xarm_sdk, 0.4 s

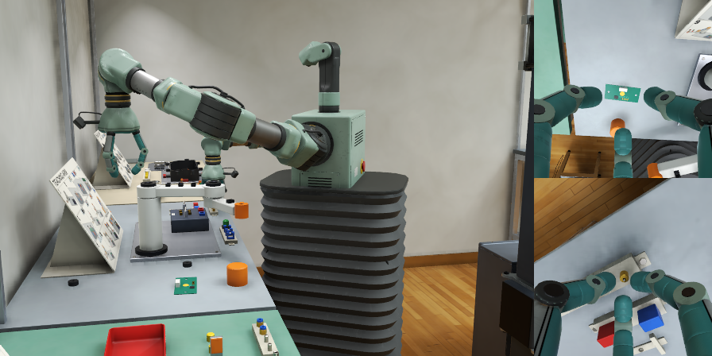R 530 -273 36, 0 0 -100, 52 86 0, 17, tips 0 -16 146, 14 8 147, -14 8 147. L 419 520 297, 0 0 -100, 89 -45 0, 45, tips 0 30 147, 26 -15 146, -26 -15 146. Base. Camera -338 1688 522, 31 -93 -18, -95 -31 -1
right.set_servo_cartesian([529.7, -273.2, 35.5, 179.8, 0.1, 148.9])
right.set_gripper_position(101)
right.move_thumb(0.0, -16.4, 146.3)
right.move_index(14.1, 8.5, 146.9)
right.move_middle(-14.1, 8.4, 146.9)
left.set_servo_cartesian([418.7, 519.9, 297.2, 179.8, 0.0, 63.0])
left.set_gripper_position(268)
left.move_thumb(0.0, 30.4, 146.6)
left.move_index(26.4, -15.2, 146.3)
left.move_middle(-26.3, -15.2, 146.3)
base.move(0.0, 0.0, 0.0)

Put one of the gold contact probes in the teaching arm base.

right.set_servo_cartesian([530.7, -271.5, 14.2, 179.8, 0.1, 149.0])
right.set_gripper_position(100)
right.move_thumb(0.0, -16.3, 146.3)
right.move_index(13.7, 8.1, 146.2)
right.move_middle(-13.8, 8.1, 146.2)
left.set_servo_cartesian([418.9, 519.8, 297.1, 179.9, 0.0, 63.0])
left.set_gripper_position(271)
left.move_thumb(0.0, 30.6, 146.7)
left.move_index(26.7, -15.3, 146.4)
left.move_middle(-26.7, -15.3, 146.4)
base.move(-0.1, 0.0, 0.0)
